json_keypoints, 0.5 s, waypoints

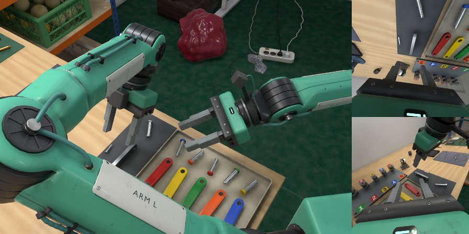R 374 304 127, -9 94 -34, 100 10 -1, 49. L 411 453 111, -36 34 -87, -67 -74 -1, 55. Camera -81 383 740, 64 -7 -77, -12 -99 0
{"right": {"points": [385.0, 191.4, 167.6, 339.7, 300.5, 127.3, 408.2, 307.1, 126.9]}, "left": {"points": [454.7, 412.4, 215.3, 386.0, 425.1, 110.7, 436.4, 481.3, 111.6]}}

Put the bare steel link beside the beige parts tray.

{"right": {"points": [385.5, 191.5, 167.4, 340.2, 300.6, 127.0, 408.7, 307.2, 126.6]}, "left": {"points": [455.2, 412.5, 228.9, 386.0, 425.1, 124.6, 436.4, 481.4, 125.3]}}
